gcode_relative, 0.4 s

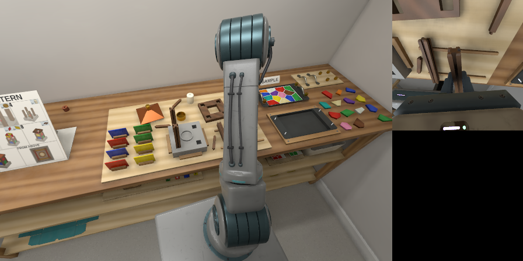R 431 -215 77, -36 8 -93, 6 -99 -11, 19. Camera -4 128 682, 59 -18 -78, -29 -96 0

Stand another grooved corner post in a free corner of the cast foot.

G91 G1 X10.3 Y28.2 Z15.5 A8.0 B-10.4 C8.5 S9.3
